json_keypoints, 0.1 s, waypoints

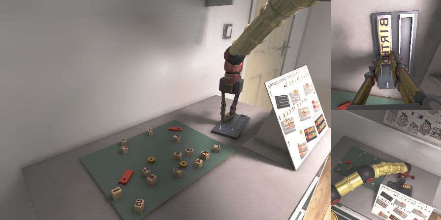R 621 -480 44, -1 0 -100, -100 -9 1, 25. Base. Camera 307 345 445, 59 -70 -40, -77 -64 -1
{"arm": {"points": [622.0, -480.4, 163.9, 643.4, -478.1, 43.8, 598.9, -482.3, 44.1]}, "base": [0.0, 0.0, 0.000]}

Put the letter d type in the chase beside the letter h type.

{"arm": {"points": [622.4, -480.9, 164.1, 648.6, -478.4, 44.0, 595.3, -483.9, 44.2]}, "base": [0.6, 0.0, 0.001]}
